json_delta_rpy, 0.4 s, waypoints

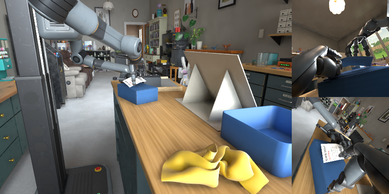R 384 -125 930, 9 21 -97, 39 89 23, 85, tips 17 -3 124, 28 95 127, 6 103 125, -18 102 121. L 420 13 888, 10 -91 -40, -39 34 -86, 20, tips 25 -67 109, 29 -102 125, 6 -104 125, -13 -40 66. Base. Camera 194 -1040 1096, 25 93 -27, 97 -26 -1

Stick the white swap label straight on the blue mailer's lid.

{"right": {"position": {"x": -9.7, "y": 18.7, "z": 3.6}, "rotation": {"roll": -1.7, "pitch": 1.1, "yaw": 2.4}, "grip": 0.79, "thumb": {"thumb_x": 0.1, "thumb_y": 6.7, "thumb_z": 0.0}, "index": {"index_x": 0.1, "index_y": -1.0, "index_z": -2.1}, "middle": {"middle_x": 0.0, "middle_y": -8.1, "middle_z": 0.0}, "ring": {"ring_x": 0.3, "ring_y": -8.3, "ring_z": 0.0}}, "left": {"position": {"x": 0.2, "y": -0.3, "z": -0.8}, "rotation": {"roll": -0.2, "pitch": 0.0, "yaw": 0.0}, "thumb": {"thumb_x": -0.3, "thumb_y": 0.6, "thumb_z": 0.3}, "index": {"index_x": 0.0, "index_y": -1.6, "index_z": -0.9}, "middle": {"middle_x": 0.0, "middle_y": -0.6, "middle_z": 0.5}, "ring": {"ring_x": -0.1, "ring_y": 0.0, "ring_z": 0.1}}}
